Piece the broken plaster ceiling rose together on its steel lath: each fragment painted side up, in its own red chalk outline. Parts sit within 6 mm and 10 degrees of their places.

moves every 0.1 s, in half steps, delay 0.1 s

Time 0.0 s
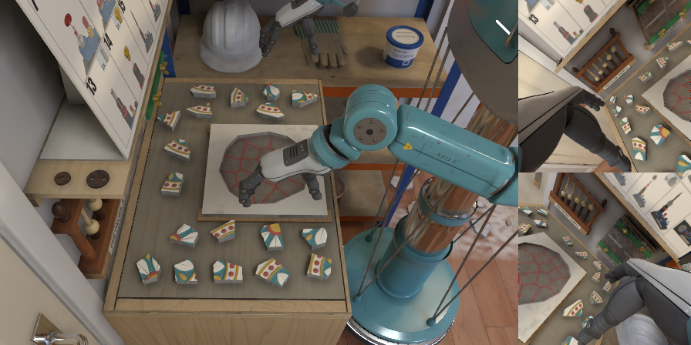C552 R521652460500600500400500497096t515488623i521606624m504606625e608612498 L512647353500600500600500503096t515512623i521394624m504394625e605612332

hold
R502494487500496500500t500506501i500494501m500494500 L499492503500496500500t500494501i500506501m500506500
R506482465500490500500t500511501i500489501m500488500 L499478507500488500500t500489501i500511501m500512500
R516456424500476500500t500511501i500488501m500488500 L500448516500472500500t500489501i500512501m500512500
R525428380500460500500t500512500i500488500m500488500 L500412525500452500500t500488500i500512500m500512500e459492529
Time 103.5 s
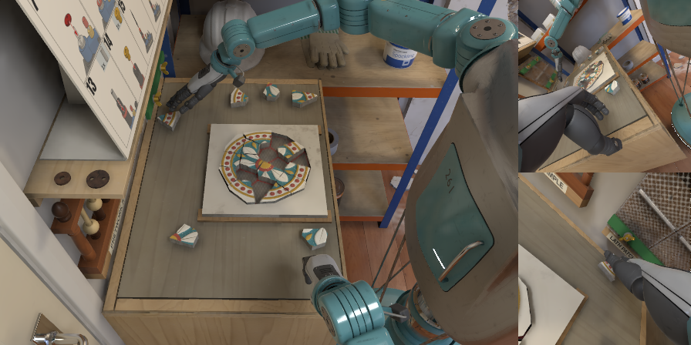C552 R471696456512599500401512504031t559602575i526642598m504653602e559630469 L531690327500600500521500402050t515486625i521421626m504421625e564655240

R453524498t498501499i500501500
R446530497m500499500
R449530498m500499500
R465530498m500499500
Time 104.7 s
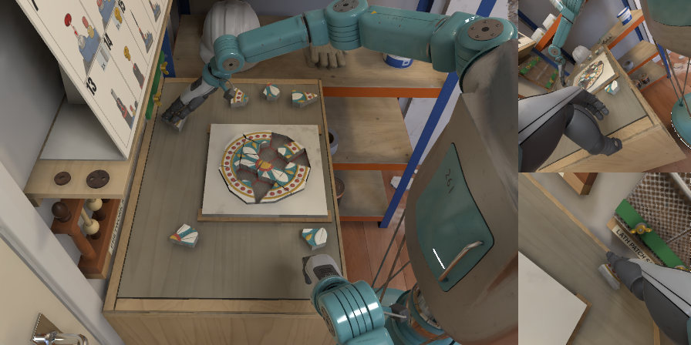C552 R467706456511599500401511504028t555604574i527644597m504649607e554636464 L531690327500600500521500402050t515486625i521421626m504421625e564655240

R558500503i500501499m500504495
R546500501m500503496
R530498500i500499500m500504496
R512484501i500497503
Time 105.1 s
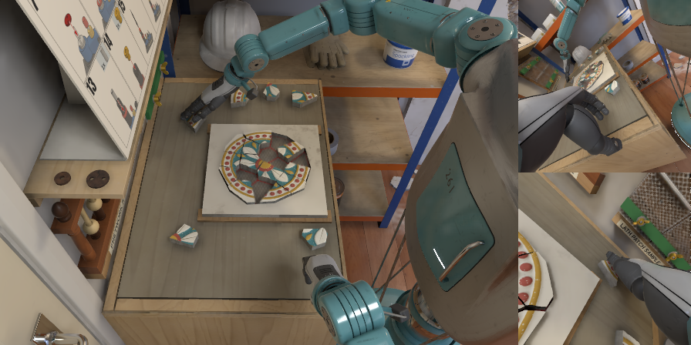C552 R479706457511599500401511504029t555604574i527645595m504650606e565632472 L531690327500600500521500402050t515486625i521421626m504421625e564655240

R503466501i500498501
R505456502m500502497
R511456499
R507474501i500501500m500500499
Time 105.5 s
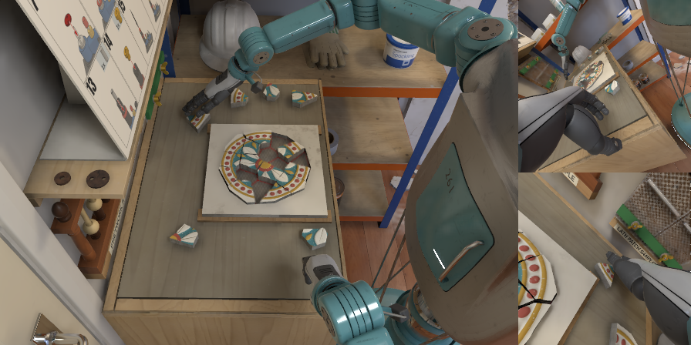C552 R481700457511599500401511504029t555604574i527643597m504653602e567630475 L531690327500600500521500402050t515486625i521421626m504421625e564655240

R503492501
Rm500499501
hold
hold
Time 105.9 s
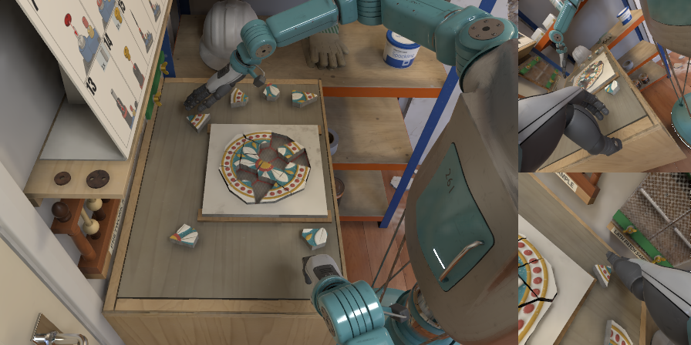C552 R482697457512599500401512504030t555604574i527644597m504653602e569629476 L531690327500600500521500402050t515486625i521421626m504421625e564655240

Rt511492504i499495505m500498502
Rt523468520i497484515m500487511
Rt514438538i496473522m500474518
Rt480414546i496473519m500466517
Rt442413531m500471512
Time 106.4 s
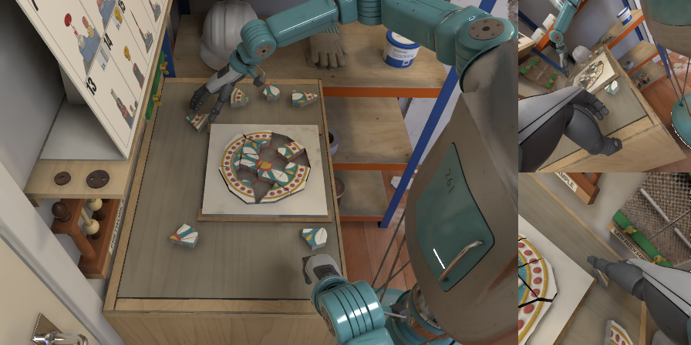C552 R482697457512599500401512504052t576563602i523624615m504634616e569629476 L531690327500600500521500402050t515486625i521421626m504421625e564655240

Rt449442513i498486506m500479506
Rt465469499m500488503
Rt487488497
Rt493495498
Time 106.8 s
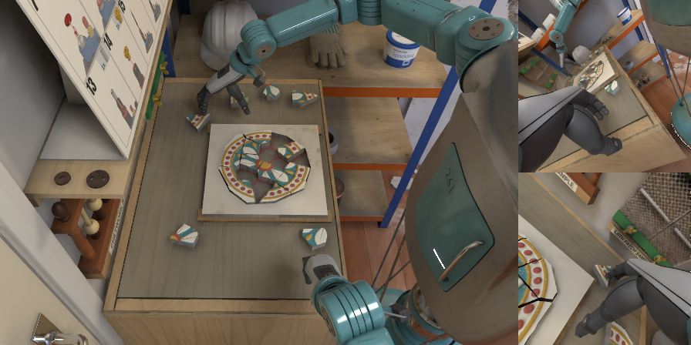C552 R482697457512599500401512504096t520491624i521607623m504608625e569629476 L531690327500600500521500402050t515486625i521421626m504421625e564655240

hold
Rt498499500
hold
hold
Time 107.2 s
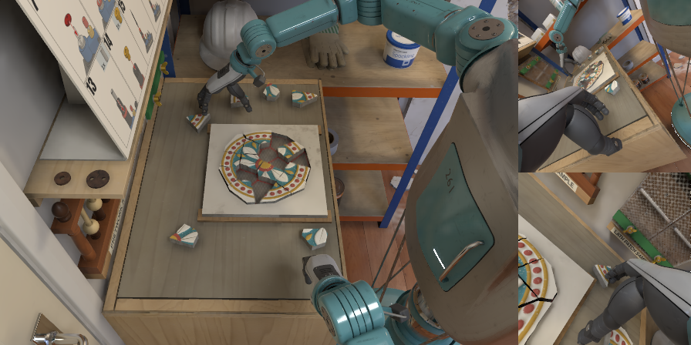C552 R482697457512599500401512504096t515488623i521606624m504606625e569629476 L531690327500600500521500402050t515486625i521421626m504421625e564655240

hold
hold
R484490500501500502500t500503501i500491502m500497500
R464484496500502504500t500509502i500485502m500491500
R431488494499504512500t500511501i500484501m500488500
